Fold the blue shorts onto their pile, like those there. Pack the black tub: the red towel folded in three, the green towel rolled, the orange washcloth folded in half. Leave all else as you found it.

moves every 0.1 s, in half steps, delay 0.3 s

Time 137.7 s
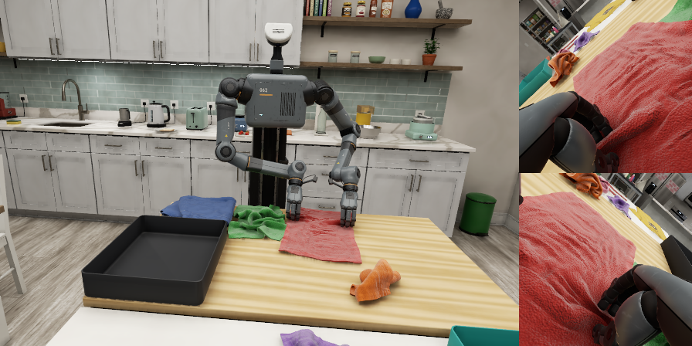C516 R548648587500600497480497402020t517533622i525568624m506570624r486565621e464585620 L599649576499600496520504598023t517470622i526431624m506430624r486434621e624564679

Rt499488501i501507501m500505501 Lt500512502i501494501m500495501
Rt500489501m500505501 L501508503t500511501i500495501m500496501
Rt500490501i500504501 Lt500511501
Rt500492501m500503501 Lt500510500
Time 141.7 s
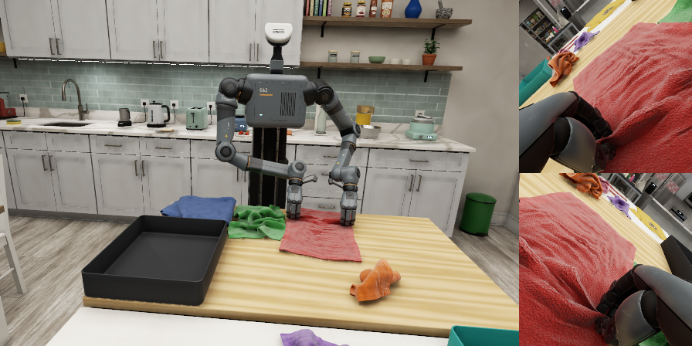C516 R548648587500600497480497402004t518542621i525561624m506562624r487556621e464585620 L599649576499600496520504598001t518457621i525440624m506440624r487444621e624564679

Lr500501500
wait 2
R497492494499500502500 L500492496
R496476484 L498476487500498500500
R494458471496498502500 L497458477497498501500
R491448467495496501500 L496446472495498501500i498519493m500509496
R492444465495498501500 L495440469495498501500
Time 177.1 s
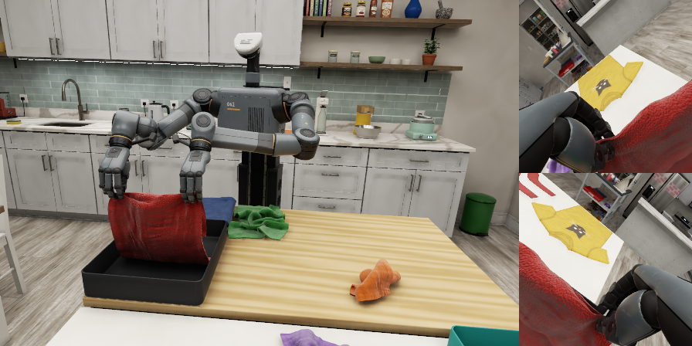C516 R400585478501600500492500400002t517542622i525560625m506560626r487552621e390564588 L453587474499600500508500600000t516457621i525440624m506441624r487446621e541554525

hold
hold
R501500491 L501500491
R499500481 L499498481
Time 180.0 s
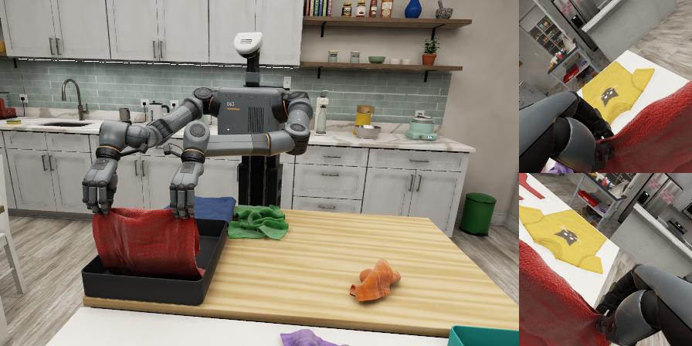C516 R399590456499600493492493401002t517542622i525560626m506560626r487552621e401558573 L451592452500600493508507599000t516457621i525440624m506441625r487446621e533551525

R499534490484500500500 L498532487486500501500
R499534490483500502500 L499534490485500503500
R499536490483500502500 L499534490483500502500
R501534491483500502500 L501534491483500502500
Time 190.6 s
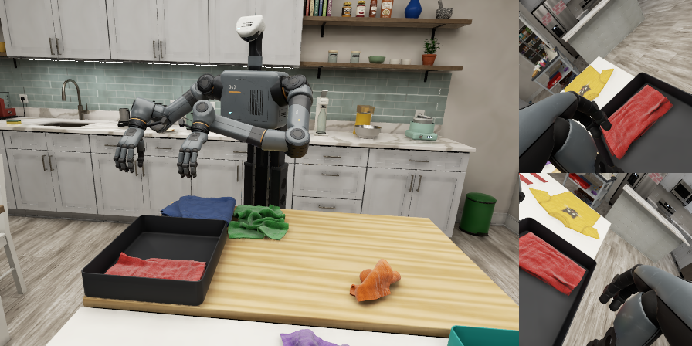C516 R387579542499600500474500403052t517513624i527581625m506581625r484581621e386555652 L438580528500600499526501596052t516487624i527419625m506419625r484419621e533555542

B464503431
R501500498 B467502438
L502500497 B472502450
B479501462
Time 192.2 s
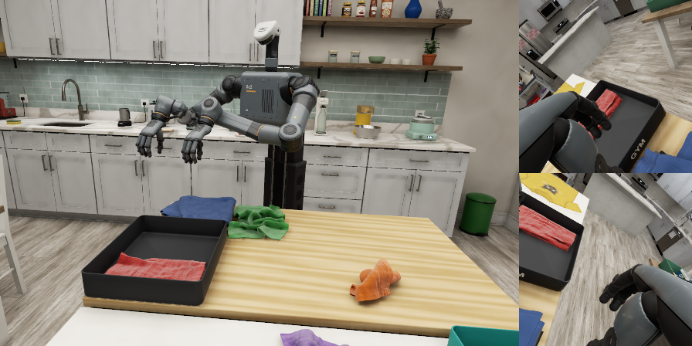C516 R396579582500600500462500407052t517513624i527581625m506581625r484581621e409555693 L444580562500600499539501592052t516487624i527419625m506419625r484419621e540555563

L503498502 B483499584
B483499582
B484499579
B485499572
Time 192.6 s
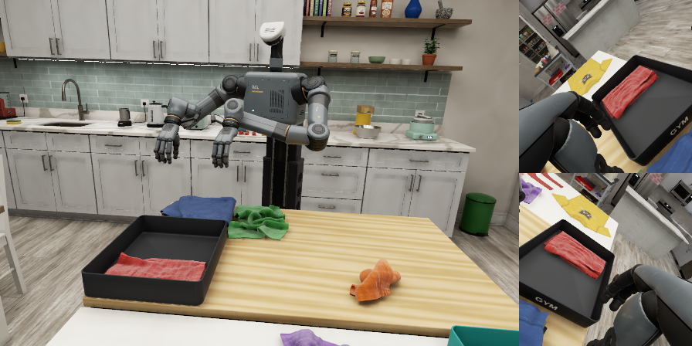C516 R423579561500600500484500401052t517513624i527581625m506581625r484581621e410555671 L475580553500600499517501599052t516487624i527419625m506419625r484419621e567555576

B487499565
L497500501 B489500556
B491500545
R497500501 B492500533
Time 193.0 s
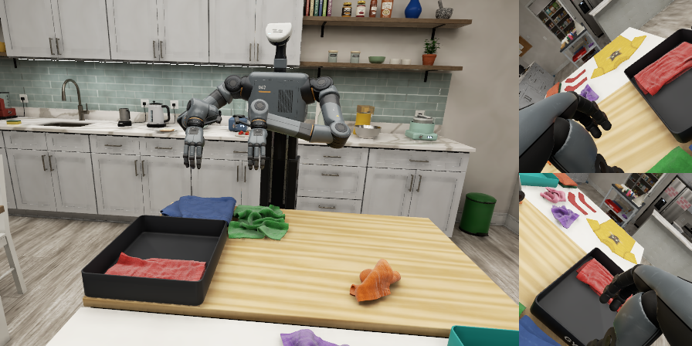C516 R451578548499600500506500400052t517513624i527581625m506581625r484581621e415555653 L504580551500600499496501600052t516487624i527419625m506419625r484419621e589555593

B495500521
R495500501 L496500500 B498500510
R495500501500502500500 L496500500
hold
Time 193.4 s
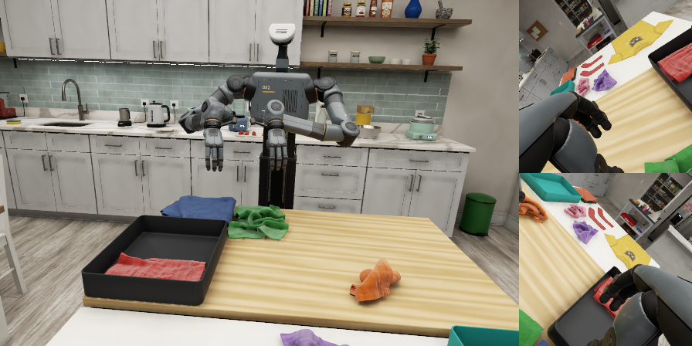C516 R466578543499600500516500401052t517513624i527581625m506581625r484581621e419555644 L518580552500600499485501599052t516487624i527419625m506419625r484419621e599555603

hold
hold
hold
hold
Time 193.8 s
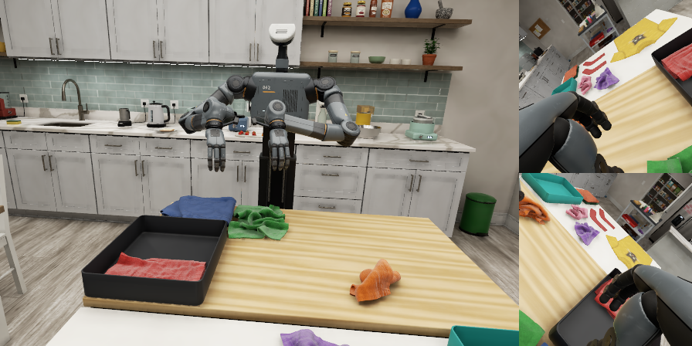C516 R466579543499600500516500401052t517513624i527581625m506581625r484581621e419555644 L518580552500600499485501599052t516487624i527419625m506419625r484419621e599555603

hold
hold
R505506503500502500500 L502518497500508500500
R512514507500504500500m500501500 L505538491500518500500t500501500m500499500
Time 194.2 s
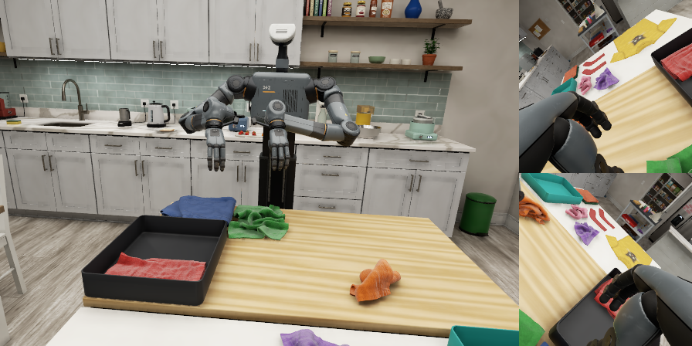C516 R466578543499600500516500401052t517513624i527581625m506581625r484581621e419555644 L518580552500600499485501599052t516487624i527419625m506419625r484419621e598555603

R517522510500506500500 L508556486500524500500
R520526509500506500500t500499500i500501500r500501500 L508566486498528499500
R520526509500506500500 L508572486498530499500
R518528508500506500500 L507572488499528502500
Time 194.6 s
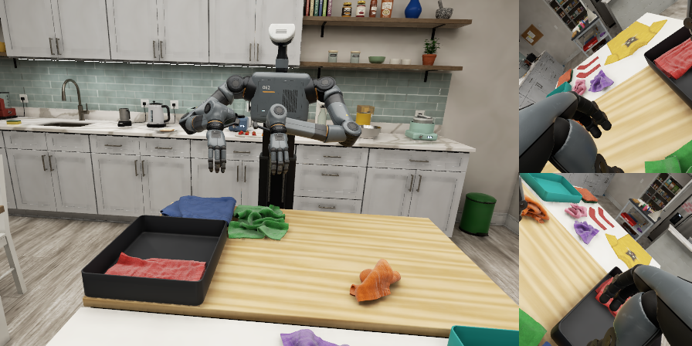C516 R468581545500600500513500401052t517513624i527581625m506581625r484581621e420556645 L518587550500600499496501600052t516488624i527419625m506419625r484419621e602556605

R517528507500506500500 L506572490499524502500e524502514
R518528508500506500500 L504572493500522500500i500499500r500499500e519502511
R519526507500506500500 L506572494500520500500e512506512
R518528506500504500500 L505572496500518500500e508510514
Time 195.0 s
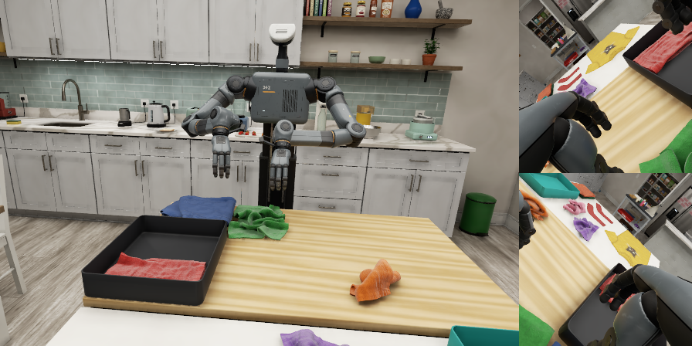C516 R472587546500600500509500400053t517512624i527582625m506582625r484582621e423560646 L520602548500600498516502599053t516488624i527419625m506419625r484419621e608557608

R518528506500504500500 L505570496499516502500e504512514
R516528505500504500500t500499500i500501500m500501500r500501500 L505570496499514502500t500501500m500499500e497514512
R516528505500504500500 L504572498500510500500e493516512
R516528505500504500500 L503570499500506500500e487518511
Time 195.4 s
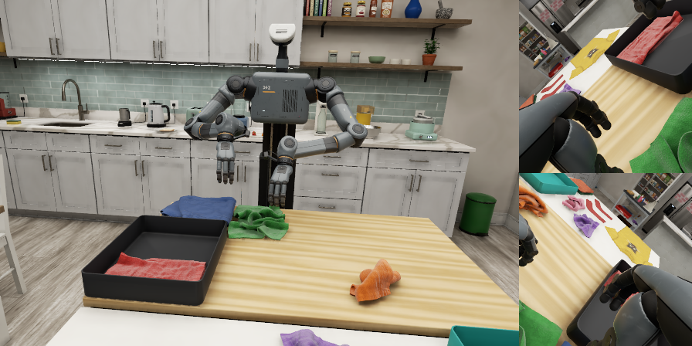C516 R476593547500600500505500400053t517512624i527582625m506582625r484582621e425563647 L521618546499600498529502596053t516488624i527418625m506419625r484418621e610559610

R517530503500504500500 L502570501e484520511
R515528502500504500500 L502570501497502501500e480520514
R513526501 L501564503
R512520500498502499500 L501556505500500500500
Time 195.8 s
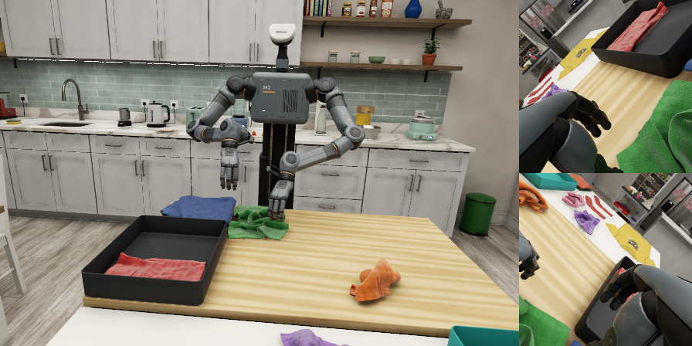C516 R479599548500600500502500400055t516511624i527582625m506582625r484583621e428565647 L521633546499600498534502594054t516489624i527418625m506418625r484418621e607562613

R509516501 L501542505
R504512500500502500500 L500528504
R503506499 L501514503
hold
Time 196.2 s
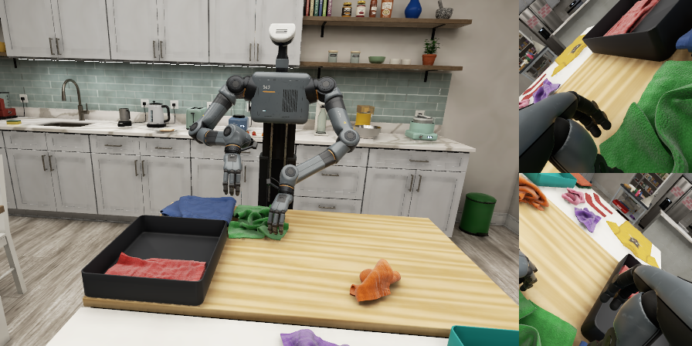C516 R482604548500600500500500400055t516511624i527582625m506582625r484583621e430567648 L521645547499600498535502594054t516489624i527418625m506418625r484418621e603566616

hold
hold
hold
hold
L500502500
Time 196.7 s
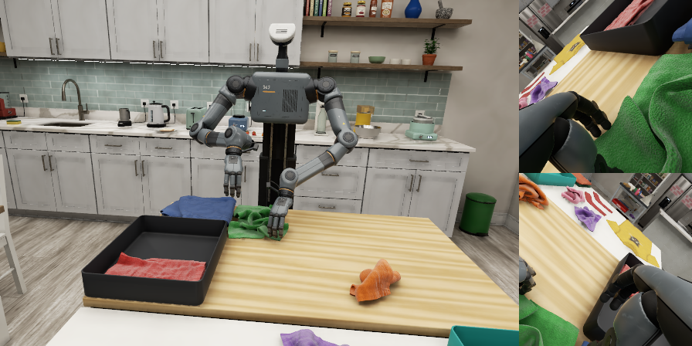C516 R482605548500600500500500400055t516511624i527582625m506582625r484583621e431567647 L521647548499600498535502594054t516489624i527418625m506418625r484418621e602567616

L501504503
L501506505
L501506505
L502508504
L501508503
L500508500
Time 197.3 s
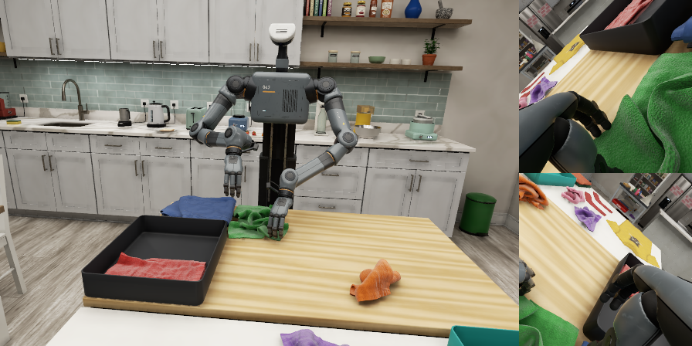C516 R482605548500600500500500400055t516511624i527582625m506582625r484583621e431567647 L522648548499600498535502594054t516489624i527418625m506418625r484418621e602567617

Lt501501500
L502506501
hold
Lt502500500i500499500
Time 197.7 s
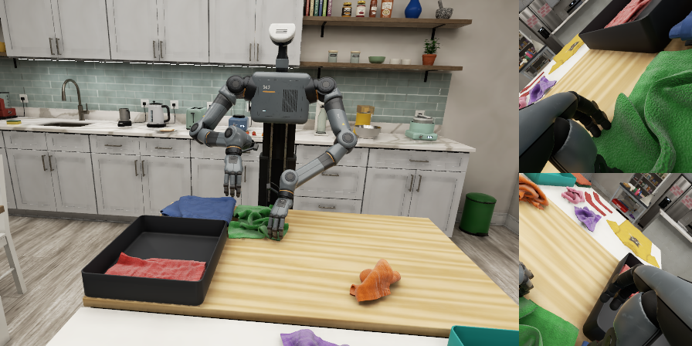C516 R482605548500600500500500400055t516511624i527582625m506582625r484583621e431567647 L522649548499600498535502594055t516489624i527418625m506418625r484418621e602568617

L502508501
hold
L502506501r500502500
Lt501494500i500503500m500502500r501506500
Lt501489499i499507500m500504499
Lt502484498i499509499m500505499
Lt502483498i499509499m500506499r500503500
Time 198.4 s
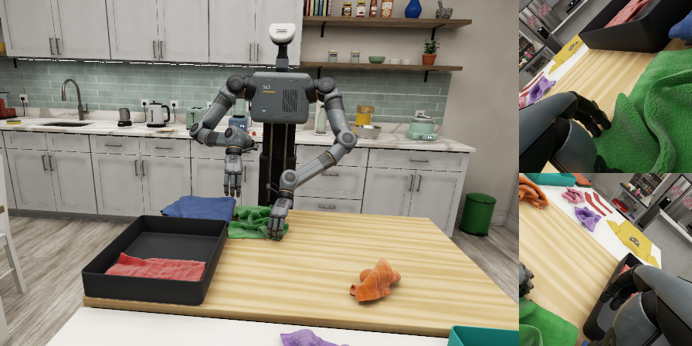C516 R482605548500600500500500400055t516511624i527582625m506582625r484583621e431567647 L522649548499600498535502594054t516489623i527418624m506418625r484420621e602568617

Lt501489499i499507500m500506500r500504500
L501506498t500496500i500504500m500504500r500504500
L503506499t500502500i500500501m500501500r500502500
Lt500508501i500497500m500498500r500498500
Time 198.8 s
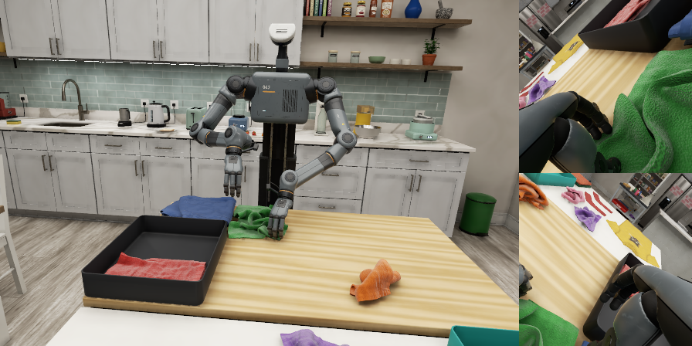C516 R482605548500600500500500400055t516511624i527582625m506582625r484583621e431567647 L521649549499600498535502594029t517472622i526428624m506425624r485426621e602568617

Lt500511502i501495501m500497501r500496500
Lt499511502i501494501
Lt499510502i501494501r500498500
Lt500509501
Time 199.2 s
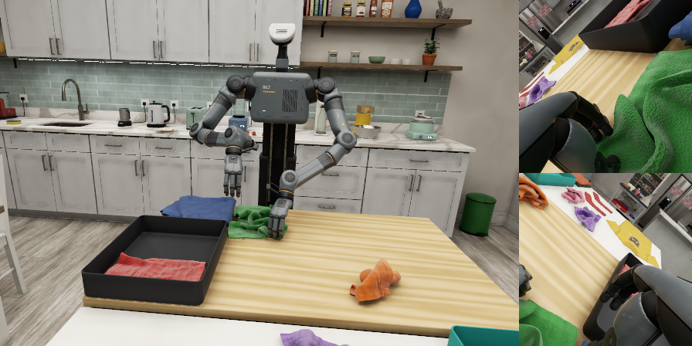C516 R482605548500600500500500400055t516511624i527582625m506582625r484583621e431567647 L521649548499600497535503594033t517475622i526428624m506425624r485425621e601568617

Lt500509501i500497500
Lt500506500i500500499m500501500r500501500
Li500502499m500502500
Lt500497500m500501500r500505500
Lt501490499i500505500m500502500
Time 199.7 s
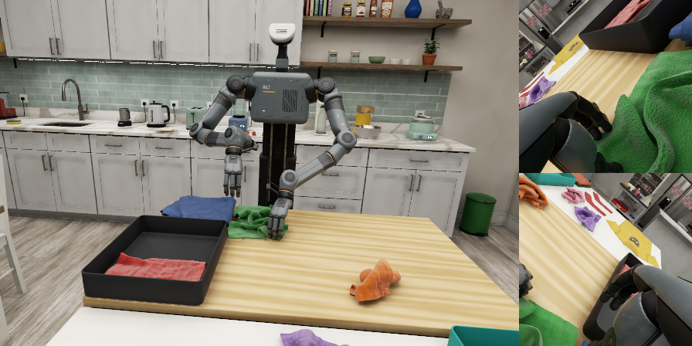C516 R482605548500600500500500400055t516511624i527582625m506582625r484583621e431567647 L521649548499600498535503594043t517483624i526423625m506424625r485424621e601568617

Lt501483497i499508499m500503499
Lt502483497i499508499m500504499r500502500
L503506499i499507499m500504499r500503500
Lt500497500i500503500m500503500r500504500
L502506501t500502501r500504500
